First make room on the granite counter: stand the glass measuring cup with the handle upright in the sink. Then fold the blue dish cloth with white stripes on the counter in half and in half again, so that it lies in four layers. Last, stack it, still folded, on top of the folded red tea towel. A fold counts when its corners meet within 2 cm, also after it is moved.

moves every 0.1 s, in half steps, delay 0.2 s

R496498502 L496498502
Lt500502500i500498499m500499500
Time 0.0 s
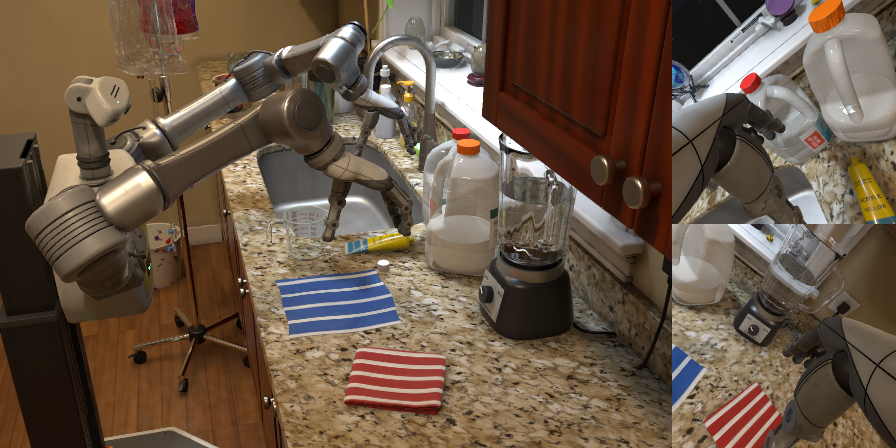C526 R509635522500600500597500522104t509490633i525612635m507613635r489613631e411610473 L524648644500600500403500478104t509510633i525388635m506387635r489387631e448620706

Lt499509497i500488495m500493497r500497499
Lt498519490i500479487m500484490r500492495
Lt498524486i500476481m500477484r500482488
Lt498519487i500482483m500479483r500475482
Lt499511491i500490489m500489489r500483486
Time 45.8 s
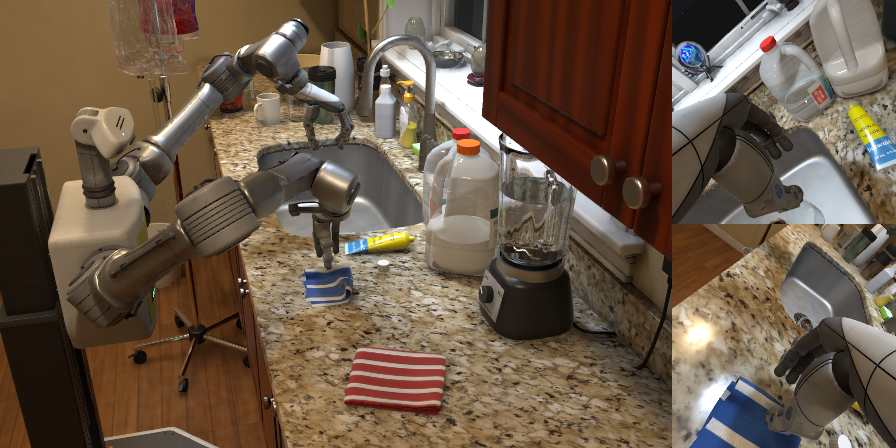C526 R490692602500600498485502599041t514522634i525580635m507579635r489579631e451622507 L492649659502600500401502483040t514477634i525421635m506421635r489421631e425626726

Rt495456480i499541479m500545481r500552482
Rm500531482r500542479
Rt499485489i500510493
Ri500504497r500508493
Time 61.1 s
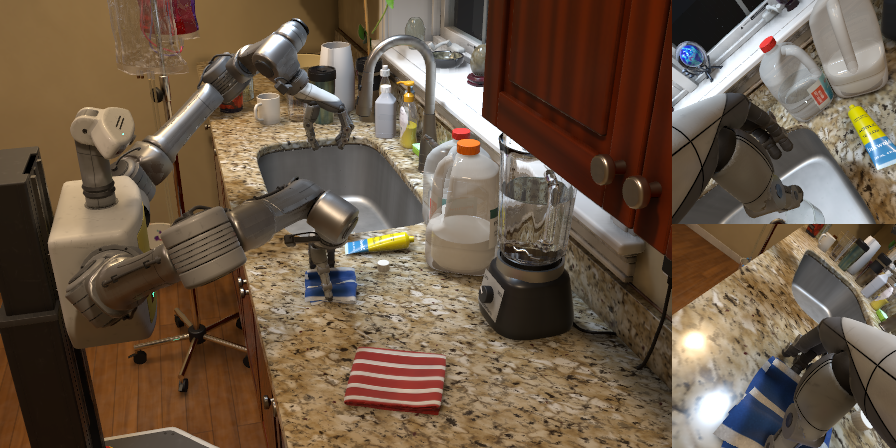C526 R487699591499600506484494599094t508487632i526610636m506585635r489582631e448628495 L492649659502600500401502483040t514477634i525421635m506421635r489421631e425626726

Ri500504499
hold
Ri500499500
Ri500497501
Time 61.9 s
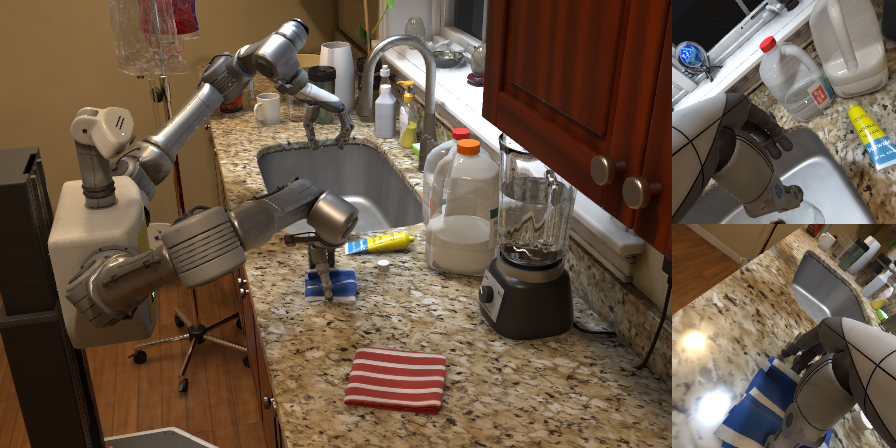C526 R487699591499600506484494599093t508487632i526608636m506585635r489582631e448628495 L492649659502600500401502483040t514477634i525421635m506421635r489421631e425626726

Rt502512502i499497500
Rt503521503i499496500
Rt503521502i499494500
Rt503520500i500494500
Ri500494500
Ri500494500
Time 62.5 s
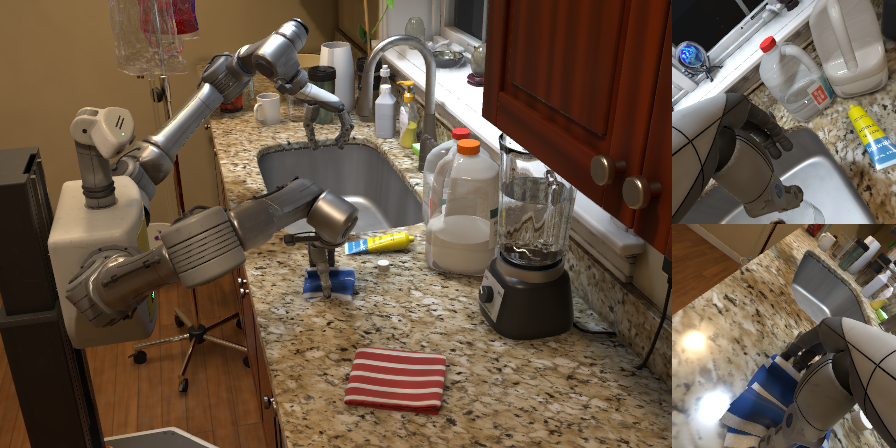C526 R487699591499600505484495599072t511505634i525601636m506585635r489582631e448628495 L492649659502600500401502483040t514477634i525421635m506421635r489421631e425626726

hold
hold
hold
hold
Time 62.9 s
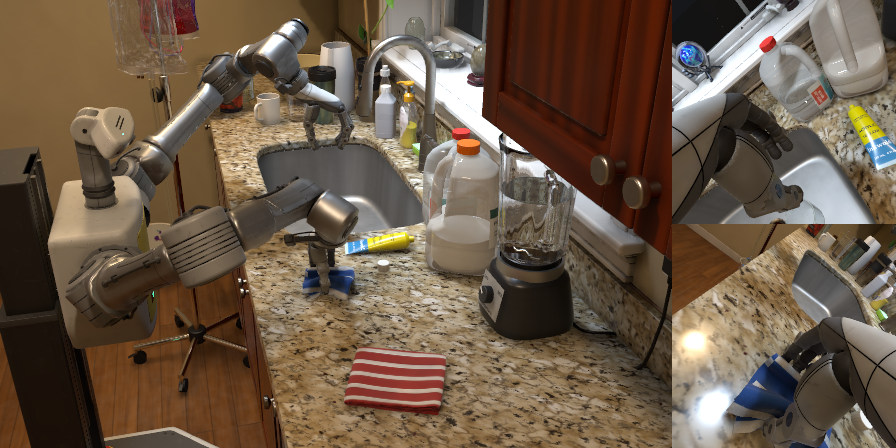C526 R487699591499600506484494599059t513514634i525594636m506585635r489582631e448628495 L492649659502600500401502483040t514477634i525421635m506421635r489421631e425626726

Ri499503501m500514501r500515500
Ri499501501m500516501r500516501
Ri499502501m500517501r500516500
Ri500503500m500516499r500513499
Ri500504500r500511499
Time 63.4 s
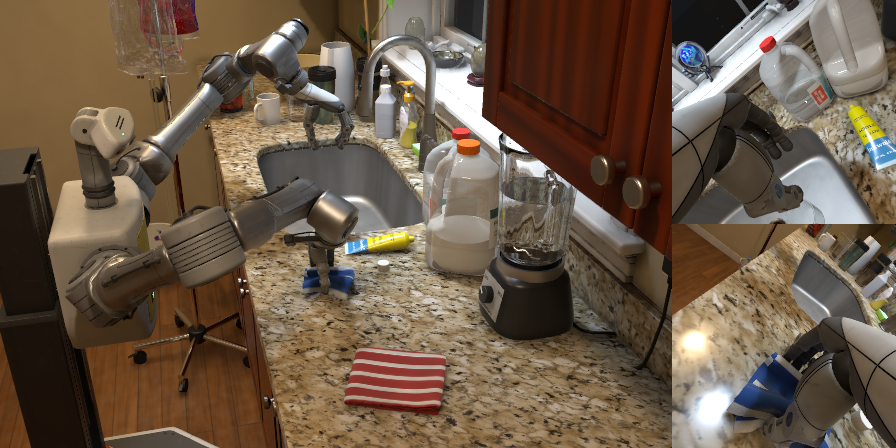C526 R487699591499600506484494599068t513515634i524597637m506602636r489599632e448628495 L492649659502600500401502483040t514477634i525421635m506421635r489421631e425626726

Ri500504500r500508500
Ri500504500r500506500
Ri500504500
Ri500505499
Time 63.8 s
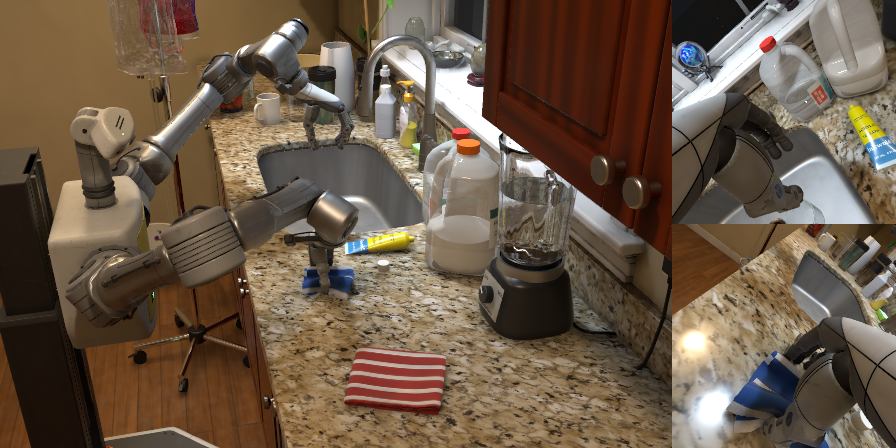C526 R487699591499600506484494599077t513514634i524603637m506613635r489612632e448628495 L492649659502600500401502483040t514477634i525421635m506421635r489421631e425626726

Ri500505499
Ri500505499
hold
Ri501503499
R497502500500500500500
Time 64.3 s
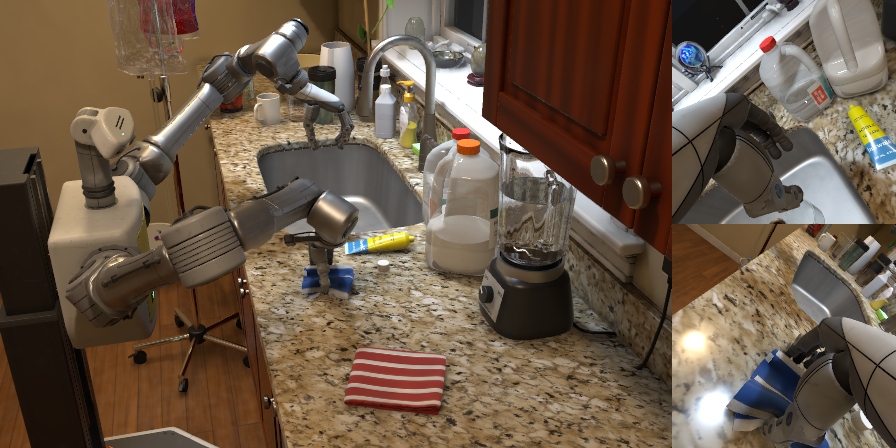C526 R487699591499600506484494599081t513515634i524610636m506613635r489613631e448628495 L492649659502600500401502483040t514477634i525421635m506421635r489421631e425626726

R499496502491500498500
R497492503484500497500
R497492503489502498500i500503499
hold
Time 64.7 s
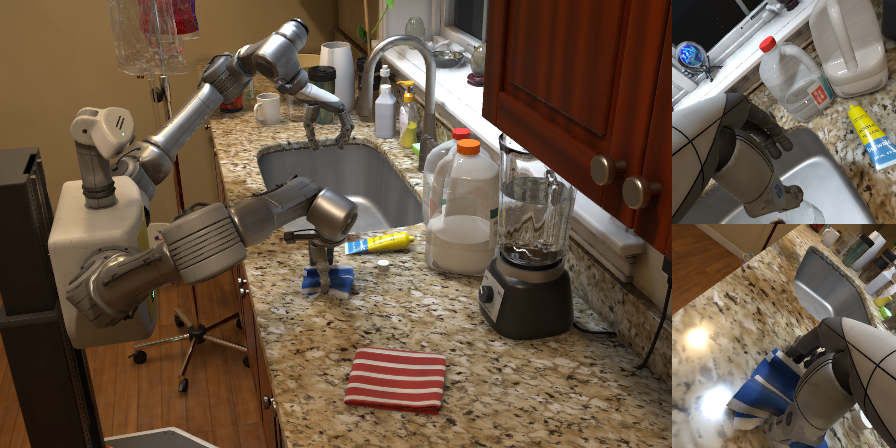C526 R488698591500600499484501599079t513516634i525609636m506613635r489613631e448626497 L492649659502600500401502483040t514477634i525421635m506421635r489421631e425626726

hold
hold
hold
Rt502513501i501506498m500487501r500491501
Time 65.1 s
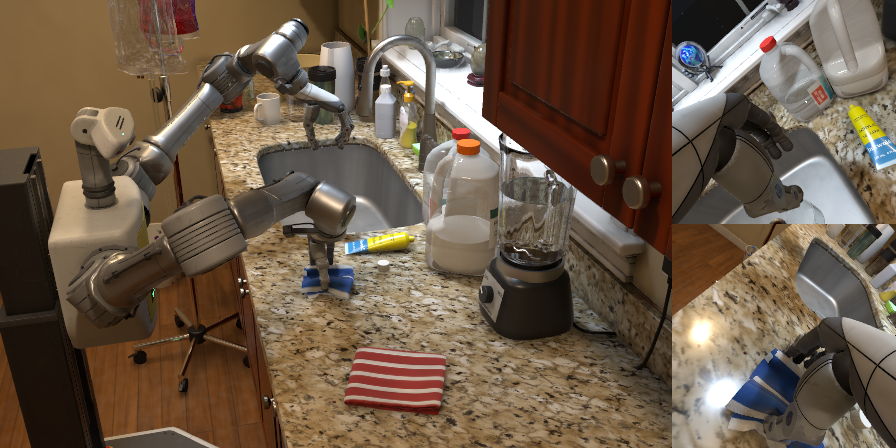C526 R488698591501600498485502599079t513516634i525610636m506613635r489613631e448625498 L492649659502600500401502483040t514477634i525421635m506421635r489421631e425626726

Rt503518501r500487502
Rm500490499r500488501
Ri500501500m500497499r500491500
Rr500494499
